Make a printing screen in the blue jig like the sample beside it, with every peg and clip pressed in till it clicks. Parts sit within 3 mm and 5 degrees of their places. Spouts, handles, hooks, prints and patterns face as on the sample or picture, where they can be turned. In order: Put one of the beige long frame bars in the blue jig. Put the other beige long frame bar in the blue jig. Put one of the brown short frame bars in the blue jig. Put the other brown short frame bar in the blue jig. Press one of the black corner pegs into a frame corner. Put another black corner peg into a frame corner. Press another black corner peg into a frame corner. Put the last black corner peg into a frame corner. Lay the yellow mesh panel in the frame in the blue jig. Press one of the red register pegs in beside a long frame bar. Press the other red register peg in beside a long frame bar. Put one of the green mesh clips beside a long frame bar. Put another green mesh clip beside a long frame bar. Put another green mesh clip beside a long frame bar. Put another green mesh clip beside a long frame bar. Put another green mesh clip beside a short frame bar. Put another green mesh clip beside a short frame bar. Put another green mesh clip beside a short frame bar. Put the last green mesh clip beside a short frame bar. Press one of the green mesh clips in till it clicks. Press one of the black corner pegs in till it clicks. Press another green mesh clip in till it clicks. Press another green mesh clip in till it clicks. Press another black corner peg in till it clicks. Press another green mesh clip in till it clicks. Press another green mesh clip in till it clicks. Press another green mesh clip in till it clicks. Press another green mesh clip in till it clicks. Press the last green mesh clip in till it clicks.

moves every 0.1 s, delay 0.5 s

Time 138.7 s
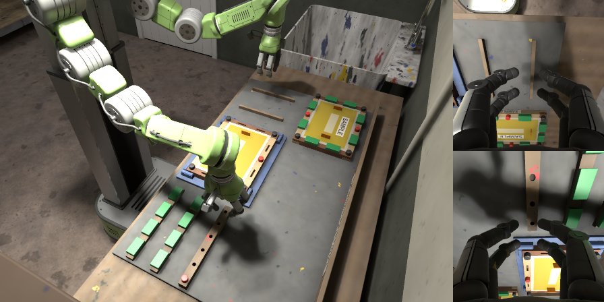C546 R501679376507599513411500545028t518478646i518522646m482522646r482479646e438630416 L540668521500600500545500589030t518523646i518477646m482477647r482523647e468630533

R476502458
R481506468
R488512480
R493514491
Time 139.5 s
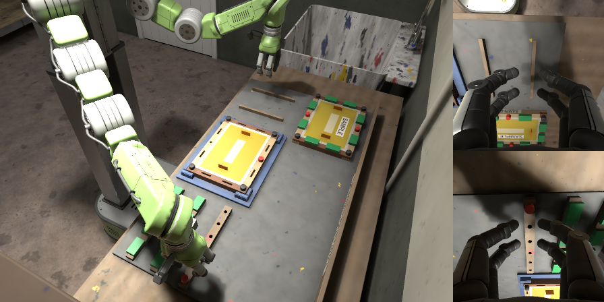C546 R480682337506599513411500545028t518478646i518522646m482522646r482479646e434620394 L540668520500600500545500589030t518523646i518477646m482477647r482523647e468630533

hold
hold
hold
R500499502
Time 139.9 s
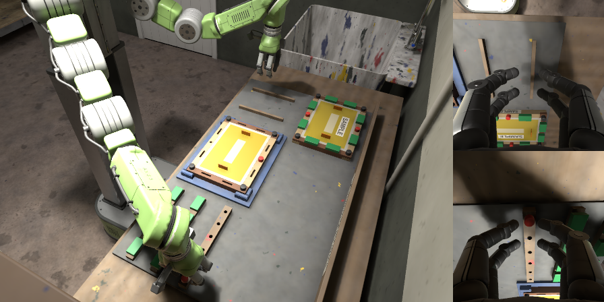C546 R479687335506599513411500545028t518478646i518522646m482522646r482479646e434620392 L540668521500600500545500589030t518523646i518477646m482477647r482523647e468630533

hold
R500499502
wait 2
R498502501t500502500i500497500m500498500r500502500
R497505501500501500500t500505500i500495500m500496500r500504500
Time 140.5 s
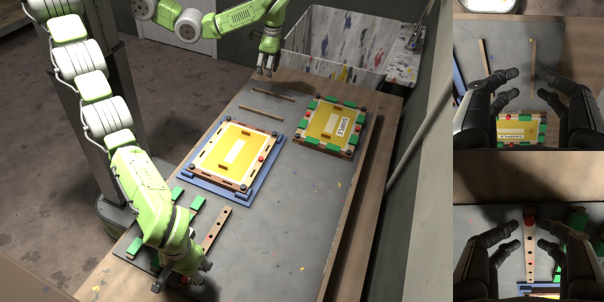C546 R479687335506599513411500545028t518478646i518522646m482522646r482479646e433620393 L540668521500600500545500589030t518523646i518477646m482477647r482523647e468630533

Rm500496500
Rt500505500i500495500m500496500r500504500
Rt500505500i500495500m500496500r500504500
Rt500505500i500495500m500496500
Rt500502500i500498500m500496500r500504500
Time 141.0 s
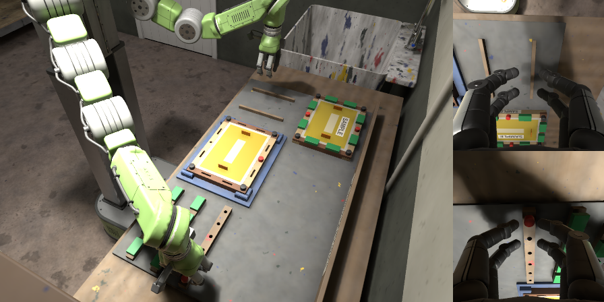C546 R479687335506599512411500545027t518478646i518522646m482522646r482479646e433620393 L540668521500600500545500589030t518523646i518477646m482477647r482523647e468630533

Rt500499500i500500499m500496501r500504501
Ri500500499m500496500
Rm500495500r500504500
Rm500494500r500506500
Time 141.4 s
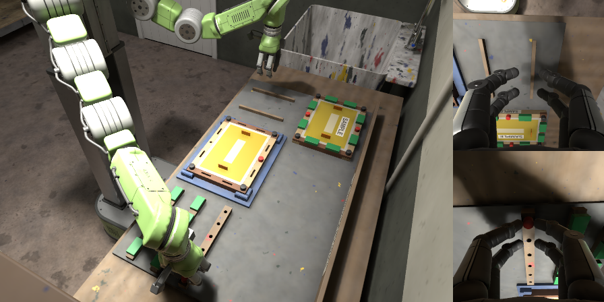C546 R478688335506599513411500545014t518485647i518516647m482516646r482484646e433620393 L540668521500600500545500589030t518523646i518477646m482477647r482523647e468630533

Rm500495500r500506500
Rm500495500r500505500
Rt500511496i500487495m500487493r500513493
Rt500528485i500463478m500464474r500535474
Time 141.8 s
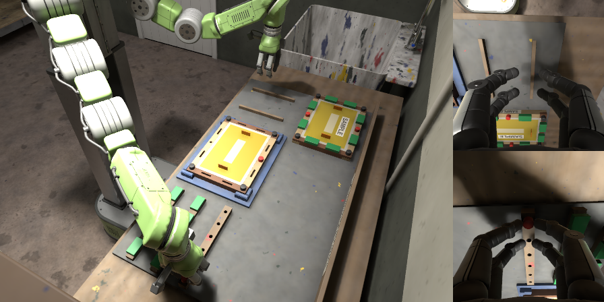C546 R478688335506599513411500545016t518484647i518516646m482512647r482488647e433620393 L540668521500600500545500589030t518523646i518477646m482477647r482523647e468630533

Rt500541471i500448456m500451451r500549451
R499495501t500542467i500446449m500450445r500550445
R499490502m500450446
R499481502r500549447
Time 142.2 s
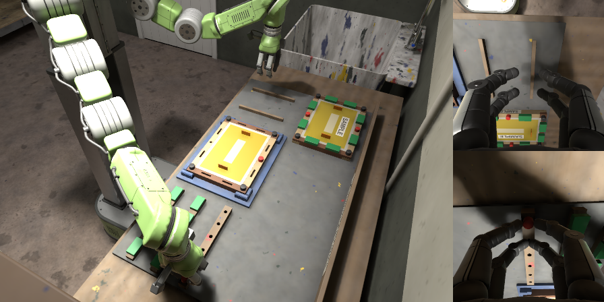C546 R478688335506599513411500545015t518485647i518516646m482507647r482493647e433621393 L540668521500600500545500589030t518523646i518477646m482477647r482523647e468630533

R500475504t501540469
R501476513t501539470
R502482525
R503490538
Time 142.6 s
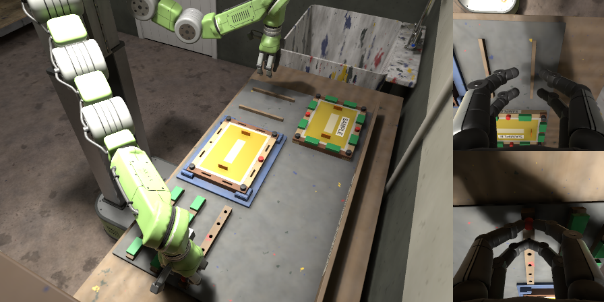C546 R478688335506599513411500545009t518489645i518513645m482504645r482496645e433620393 L540668521500600500545500589030t518523646i518477646m482477647r482523647e468630533

R505495549
R505498554
R505500555
R506500556
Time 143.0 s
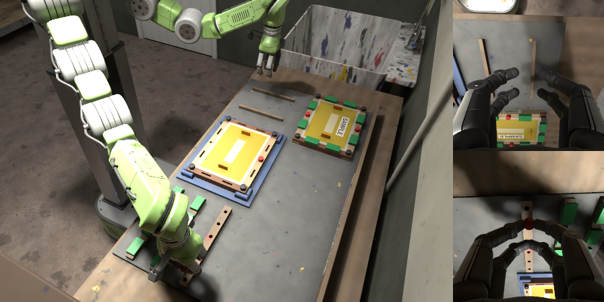C546 R479678339507599512411500546009t519489645i518514645m482504645r482496644e433620395 L540668521500600500545500589030t518523646i518477646m482477647r482523647e468630533

R506500556
R505500555
R505501555
R506501555e489504528 Le501501500
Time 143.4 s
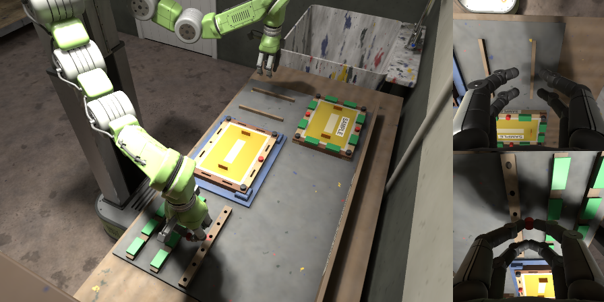C546 R481676359507599512411501546009t519489645i518514645m482504645r482496644e430628408 L540668521500600500545500589030t518523646i518477646m482477647r482523647e468630533

R506500555
R505500555
R505501554
R505500554
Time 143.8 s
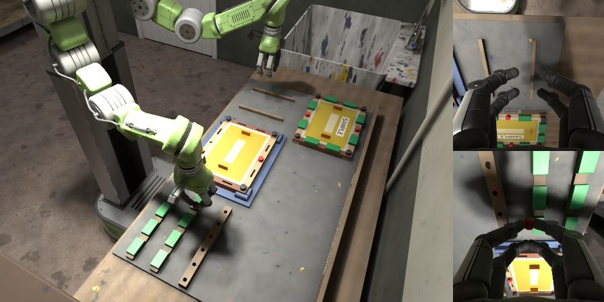C546 R483676382507599512411501546009t519489645i518514645m482504645r482496644e425634423 L540668521500600500545500589030t518523646i518477646m482477647r482523647e468630533

R505500554
R505500554501499500500
R505500553
R505500553
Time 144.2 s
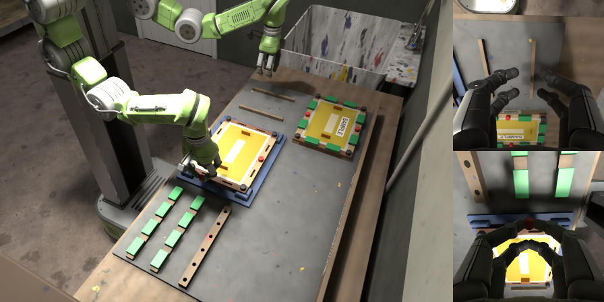C546 R486676405506599512411500546009t519489645i518514645m482504645r482496644e420637435 L540668521500600500545500589030t518523646i518477646m482477647r482523647e468631533

R505501550i501446448
R503504540
R502507528
R501508515
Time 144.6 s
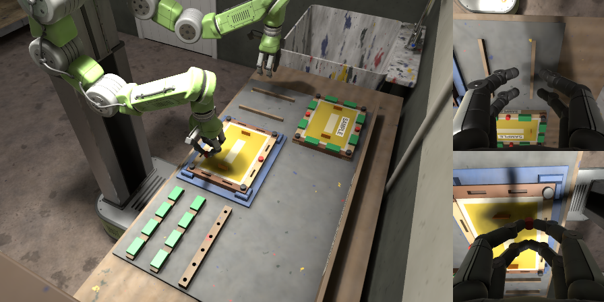C546 R488676428506599512411500545009t519489645i518514645m482504645r482496644e416640443 L540668521500600500545500589030t518523646i518477646m482477647r482523647e468631533

R500507505
R499504500
hold
hold
